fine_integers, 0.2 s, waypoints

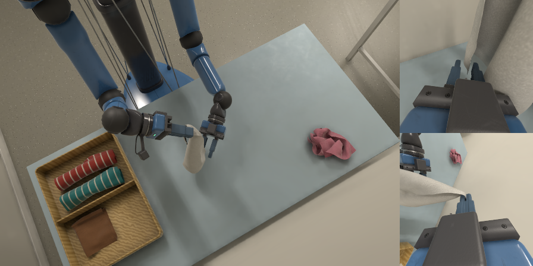R 637 -27 424, 45 76 -47, 23 41 88, 2. L 658 13 155, 66 -73 -18, -75 -66 -6, 28. Base. Camera 932 -107 1318, -29 12 -95, 49 87 -4
63742,-2717,42360,6479,23952,14365,177,65844,1312,15488,18930,-9037,16233,2822,0,0,0

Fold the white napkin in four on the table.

63762,-2703,42371,6470,23953,14361,0,65870,1298,15479,18927,-9037,16238,1822,-5,-5,-3
